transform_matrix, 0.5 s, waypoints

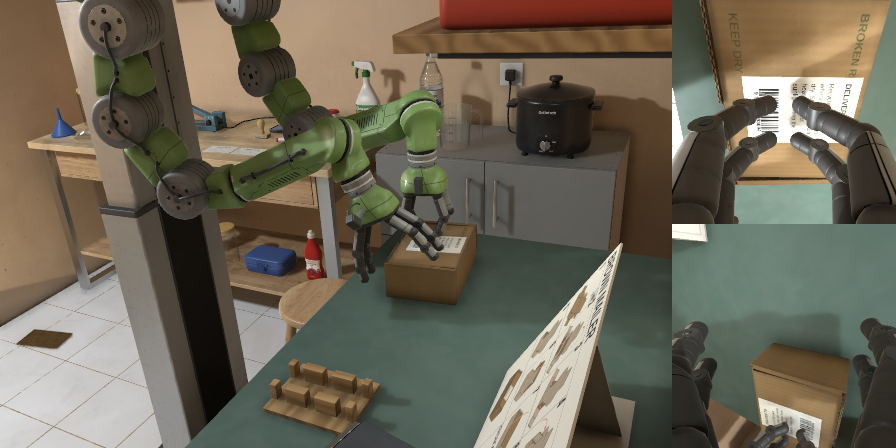R 532 -101 131, 42 3 -91, -90 -6 -43, 126, tips 19 -73 147, 18 74 146, -18 74 146, -18 -74 146. L 525 85 106, 4 0 -100, 100 6 4, 12, tips 19 14 147, 18 -14 147, -18 -14 147, -18 14 146. Base. Camera 911 -1050 672, -43 81 -41, 90 43 -9
right matrix: 0.064 -0.903 0.424 0.532 -0.998 -0.058 0.025 -0.101 0.002 -0.425 -0.905 0.131; gripper: 0.126; thumb: 0.019 -0.073 0.147; index: 0.018 0.074 0.146; middle: -0.018 0.074 0.146; ring: -0.018 -0.074 0.146
left matrix: -0.060 0.997 0.037 0.525 0.998 0.060 -0.001 0.085 -0.003 0.037 -0.999 0.106; gripper: 0.012; thumb: 0.019 0.014 0.147; index: 0.018 -0.014 0.147; middle: -0.018 -0.014 0.147; ring: -0.018 0.014 0.146
base: 0.000 0.000 0.000

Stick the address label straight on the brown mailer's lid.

right matrix: 0.064 -0.903 0.425 0.532 -0.998 -0.058 0.026 -0.101 0.002 -0.425 -0.905 0.131; thumb: 0.019 -0.075 0.147
left matrix: -0.060 0.998 0.038 0.514 0.998 0.060 -0.001 0.083 -0.003 0.037 -0.999 0.081; index: 0.018 -0.015 0.147; ring: -0.018 0.014 0.147
